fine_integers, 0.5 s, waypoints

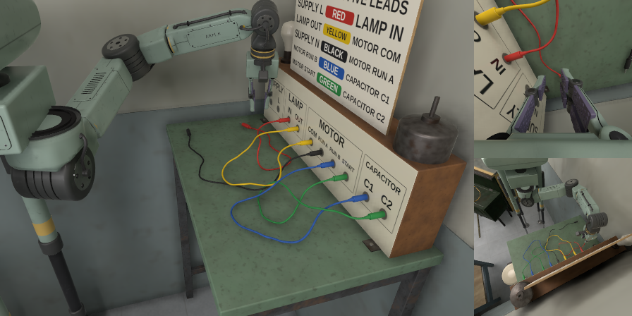R 699 320 116, 4 20 -98, -98 19 0, 27. Base. Camera 465 -607 504, 15 84 -52, 98 -17 1
69929,32031,11598,-18972,22891,1980,2677,0,0,0

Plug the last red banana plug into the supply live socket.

69112,36540,8672,-24656,17302,2537,2680,4,0,0
